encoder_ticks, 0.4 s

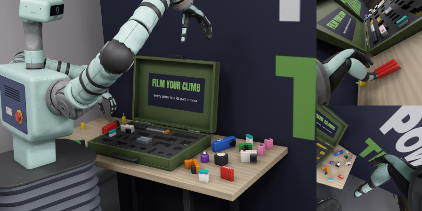R joints 22 121 20 86 149 -107 46, 376 -444 526, 0 0 -100, 100 0 0, 81, tips 13 -10 103, 18 89 104, 3 90 105. L joints 57 83 -69 94 130 -46 -33, 491 341 92, 0 -2 -100, -61 79 -1, 25, tips 12 -21 105, 18 -58 106, 4 -59 105. Torso joints 283. Base. Camera -648 -1624 780, 57 77 -29, 79 -60 -6
2297,3423,2270,3031,3749,830,2575,81,13,-10,103,18,89,104,3,90,105,2699,2992,1262,3115,3532,1528,1667,25,12,-21,105,18,-58,106,4,-59,105,283,0,0,2048

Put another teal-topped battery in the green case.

2299,3422,2270,3031,3749,828,2576,81,13,-10,103,18,89,104,3,90,105,2794,2828,1216,2898,3421,1535,1840,26,13,-20,105,18,-58,106,4,-59,105,283,0,0,2048
